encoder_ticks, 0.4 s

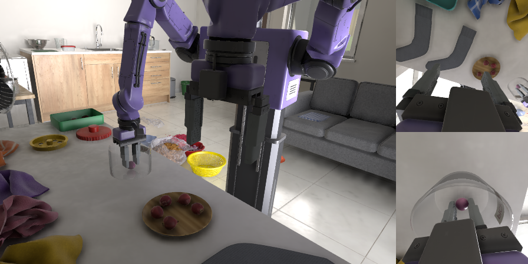R joints 130 -3 4 116 2 -17 112, 420 -215 815, 0 0 -100, -98 19 0, 29. L joints 132 12 21 62 2 -89 38, 625 240 1074, 0 0 -100, 0 -100 0, 94. Torso joints 760. Base. Camera 963 430 1234, -77 -54 -35, -58 81 5
3533,2009,2089,3368,2072,1858,3326,29,3550,2190,2284,2757,2067,1039,2485,94,760,0,0,2048

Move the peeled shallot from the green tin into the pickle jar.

3534,2009,2089,3367,2072,1856,3326,39,3550,2190,2284,2757,2067,1038,2485,94,760,0,0,2048
